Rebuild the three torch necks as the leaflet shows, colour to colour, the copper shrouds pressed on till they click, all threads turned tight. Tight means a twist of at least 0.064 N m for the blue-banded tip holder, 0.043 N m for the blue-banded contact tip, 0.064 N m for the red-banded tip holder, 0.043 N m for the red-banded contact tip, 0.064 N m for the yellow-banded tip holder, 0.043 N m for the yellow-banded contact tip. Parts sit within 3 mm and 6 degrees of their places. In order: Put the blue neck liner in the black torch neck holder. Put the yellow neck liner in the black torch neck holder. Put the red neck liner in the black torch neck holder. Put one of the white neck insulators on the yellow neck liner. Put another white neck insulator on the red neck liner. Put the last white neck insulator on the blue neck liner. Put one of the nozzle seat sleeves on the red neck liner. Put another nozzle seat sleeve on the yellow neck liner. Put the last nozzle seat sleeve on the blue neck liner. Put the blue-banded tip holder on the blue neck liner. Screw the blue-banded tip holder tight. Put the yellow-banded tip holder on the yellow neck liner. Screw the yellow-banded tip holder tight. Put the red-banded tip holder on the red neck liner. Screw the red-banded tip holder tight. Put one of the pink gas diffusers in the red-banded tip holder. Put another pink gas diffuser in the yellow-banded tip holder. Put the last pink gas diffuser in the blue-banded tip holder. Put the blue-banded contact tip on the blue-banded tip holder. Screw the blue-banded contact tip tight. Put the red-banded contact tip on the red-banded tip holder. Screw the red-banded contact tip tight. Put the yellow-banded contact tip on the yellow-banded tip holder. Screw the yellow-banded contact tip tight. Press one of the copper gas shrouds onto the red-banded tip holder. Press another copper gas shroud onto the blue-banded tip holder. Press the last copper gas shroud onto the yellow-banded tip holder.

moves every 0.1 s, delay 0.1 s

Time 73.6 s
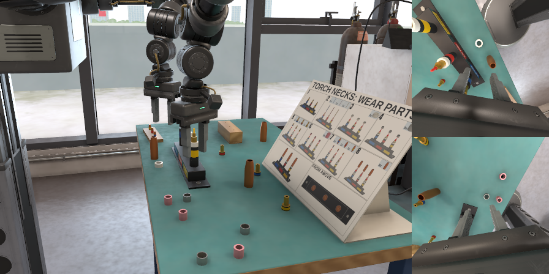C518 R494574443500600500430500428042e510472393 L467577503499600500412499548045e480479554

L493544469499497499500
L495541480500496500500
L497535491500497500500
L499526497
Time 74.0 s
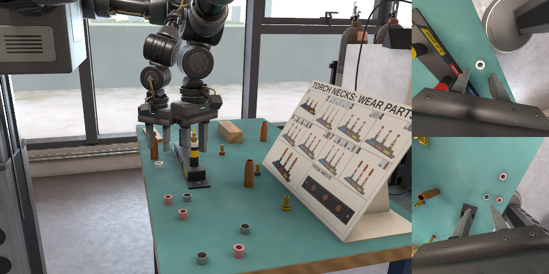C518 R494574443500600500430500428042e510472393 L465593494500600501410499544045e480493544

L500517499
L500507500
hold
hold
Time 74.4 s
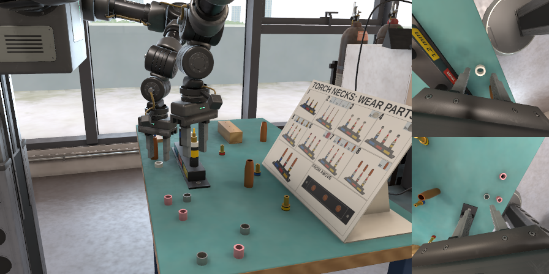C518 R494574443500600500430500428042e510472393 L465597494500600500410500544045e480497544

hold
hold
L500505501
L500509500
L499512500
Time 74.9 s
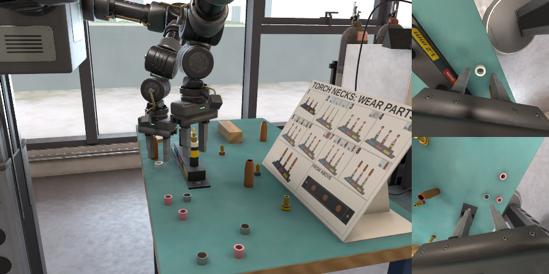C518 R494574443500600500430500428042e510472393 L465599494500600500410500544045e479498544

L500511500
L500509500
L500506500
hold
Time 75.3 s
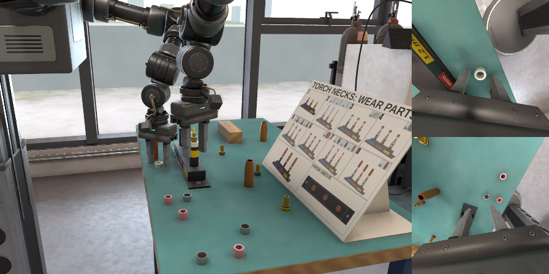C518 R494574443500600500430500428042e510472393 L465603494500600500410500544045e479501544

hold
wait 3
L500500500500499500475
hold
L500500500500500500500
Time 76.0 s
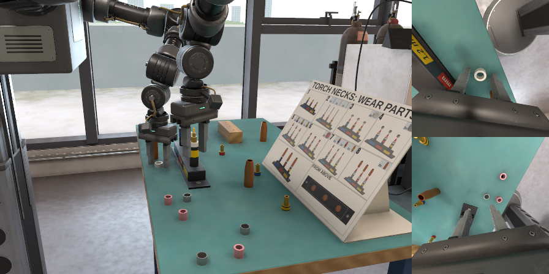C518 R494574443500600500430500428042e510472393 L465603494500600500410500543033e479501544

hold
hold
hold
R502501497 L499496500
R507502491 L499491501
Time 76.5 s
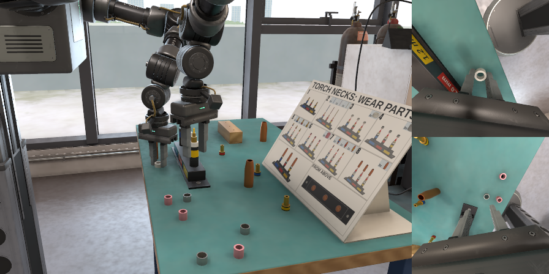C518 R494574443500600500430500428042e510472393 L465603494500600500410500544024e479501544

R514505481 L500480502
R522508470 L499469505
R528510461 L500457509e505463510
R531511455 L502449515e504454516
